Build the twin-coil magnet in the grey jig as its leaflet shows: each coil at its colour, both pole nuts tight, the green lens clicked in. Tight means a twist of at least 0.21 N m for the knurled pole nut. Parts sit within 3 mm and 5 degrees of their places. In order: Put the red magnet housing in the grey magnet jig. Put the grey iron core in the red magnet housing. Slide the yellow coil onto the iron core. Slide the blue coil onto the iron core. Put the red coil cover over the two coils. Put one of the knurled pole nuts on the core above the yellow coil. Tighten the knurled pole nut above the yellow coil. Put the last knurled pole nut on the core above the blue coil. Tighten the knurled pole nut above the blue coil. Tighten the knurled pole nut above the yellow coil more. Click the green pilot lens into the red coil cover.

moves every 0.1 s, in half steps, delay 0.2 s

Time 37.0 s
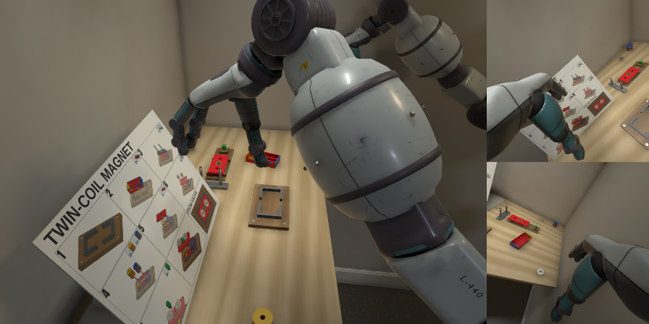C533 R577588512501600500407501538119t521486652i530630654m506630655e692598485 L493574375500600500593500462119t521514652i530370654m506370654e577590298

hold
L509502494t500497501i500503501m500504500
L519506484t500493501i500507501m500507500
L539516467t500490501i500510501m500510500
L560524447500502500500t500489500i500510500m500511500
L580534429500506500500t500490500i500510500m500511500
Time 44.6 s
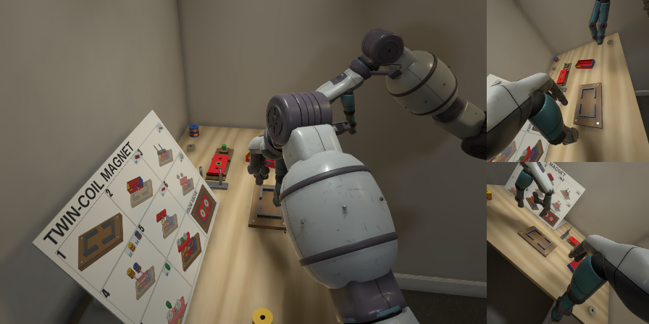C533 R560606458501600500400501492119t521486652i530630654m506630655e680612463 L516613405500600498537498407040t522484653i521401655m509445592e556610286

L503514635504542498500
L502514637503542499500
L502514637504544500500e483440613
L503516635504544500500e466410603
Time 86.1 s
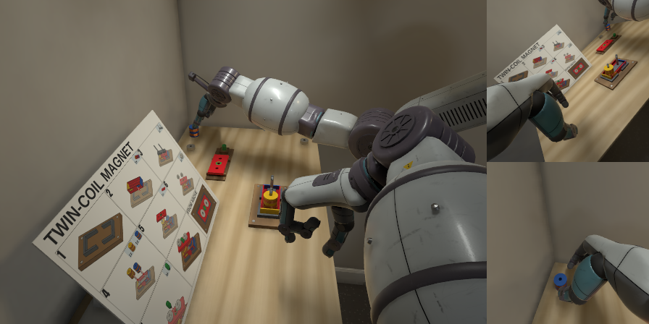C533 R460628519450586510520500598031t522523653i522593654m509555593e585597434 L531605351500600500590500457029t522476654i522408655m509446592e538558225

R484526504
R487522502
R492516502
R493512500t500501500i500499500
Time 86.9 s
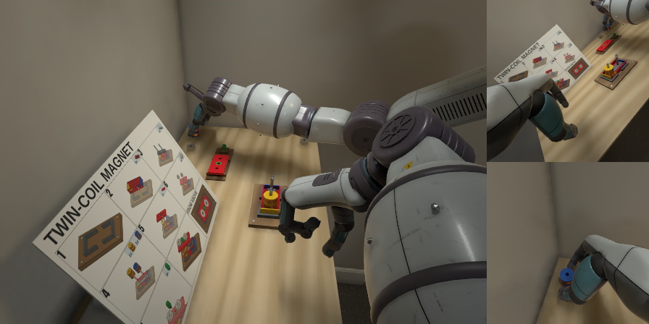C533 R456636520450586510520500598028t522525653i522591654m509555593e581593435 L531605351500600500590500457029t522476654i522408655m509446592e538558225

Rt500510499i501491499m500500498
Rt500499500i500500501m500501500
Rt500502500i500498500m500500499
R502498501503500499500t499497501i499503501m500500502
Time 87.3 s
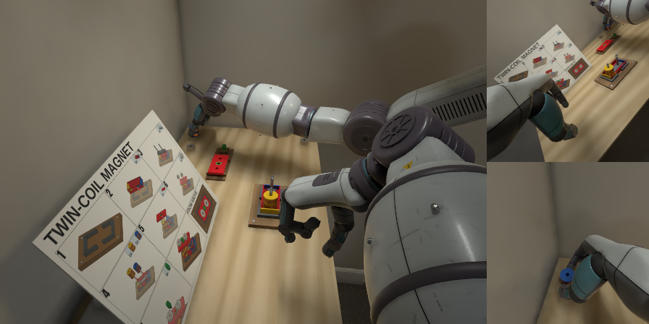C533 R455636520450586510520500598019t522531652i523586654m509554591e581592435 L531605351500600500590500457029t522476654i522408655m509446592e538558225

Ri500499500
Rt499503500i500496500
Rt500505500i501495500
Rt500505500i501495500
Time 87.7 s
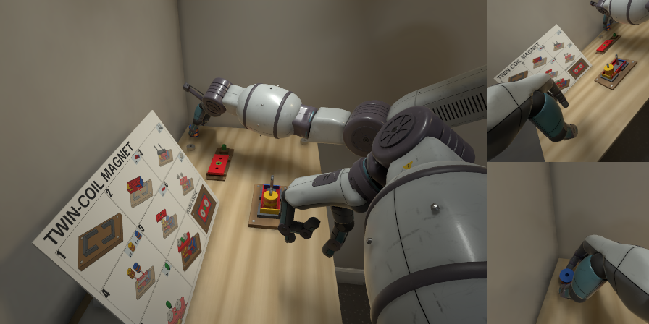C533 R456635521450586512520499598021t521529653i522587655m509554593e581593435 L531606351500600500590500457029t522476654i522408655m509446592e538558225

Rt501500500i500499500
Rt500505499i500495499m500500499
R500500500t501510497i501489497m500499496
Rt501514497i502486497
Ri502487497m500500496
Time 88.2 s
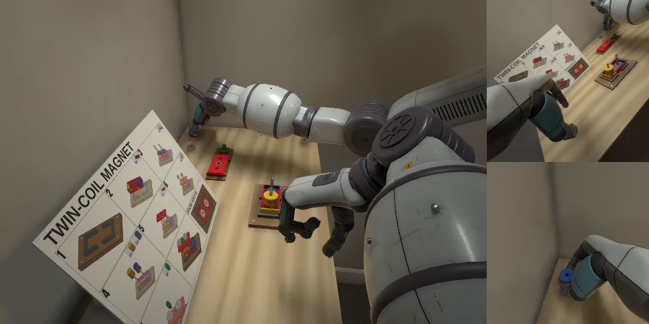C533 R456635521450586512520499598017t521531653i523584655m509554592e581593435 L531606351500600500590500457029t522476654i522408655m509446592e538558225

Rt501514497i502487497m500500496
Rm500500496
Rm500500496
hold
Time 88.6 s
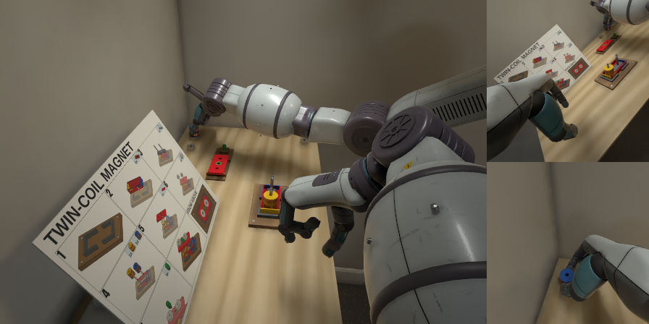C533 R456635521450586512520499598015t521532653i523583655m509554587e581593435 L531605351500600500590500457029t522476654i522408655m509446592e538558225

R500498500t502513497m500500496
R500490500
R501476498m500500496
R509452489500496500500e514514504
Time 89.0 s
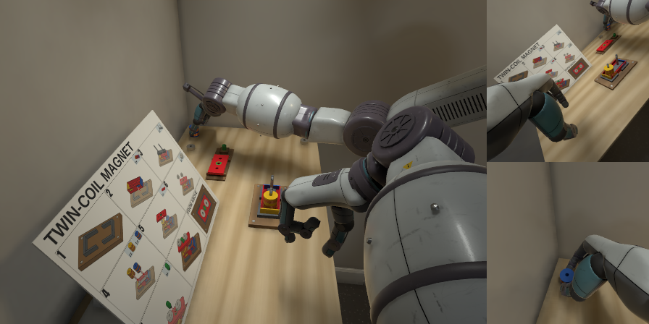C533 R456635521450586511520499598015t521532653i523583655m509554582e581593435 L531606351500600500590500457029t522476654i522408655m509446592e538558225

R519434476500492500500t503513497m500501498
R536428452500484500500
R551434428500476500500
R562446413500472500500
